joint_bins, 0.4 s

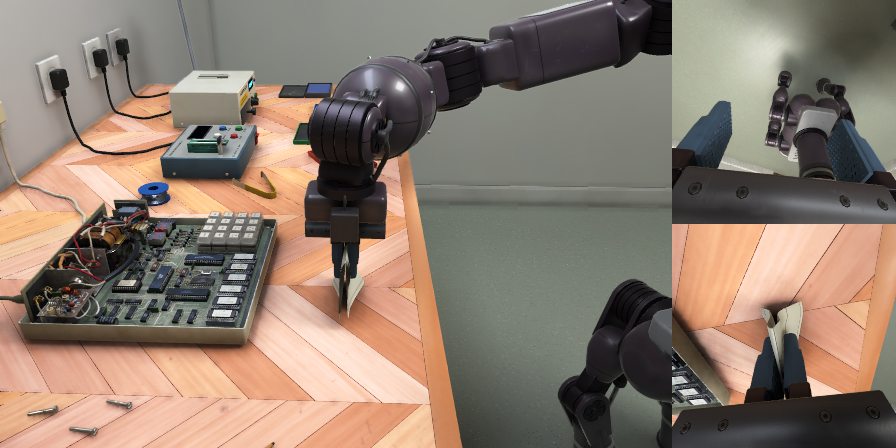R joints 103 33 -59 63 -108 94 -20, 825 -37 849, 0 0 -100, -94 34 0, 6. L joints 101 90 -39 136 -65 102 -105, 510 242 1068, 0 0 -100, 0 -100 0, 94. Torso joints 105. Camera 1008 540 1229, -25 -85 -47, -96 29 -1

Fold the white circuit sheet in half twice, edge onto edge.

128 128 128 128 128 128 128 1 128 128 128 128 128 128 128 255 128
